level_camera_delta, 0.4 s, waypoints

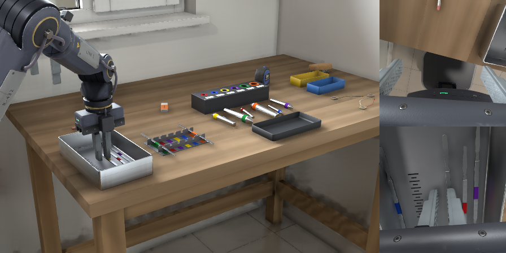R -222 530 1114, 0 100 1, 81 -1 59, 12. L -386 364 1258, 0 100 0, 68 0 -73, 110. Camera 549, 0 38 93, 100 1 0

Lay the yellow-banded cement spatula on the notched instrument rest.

R510496499500500501499 L500500500500500500500
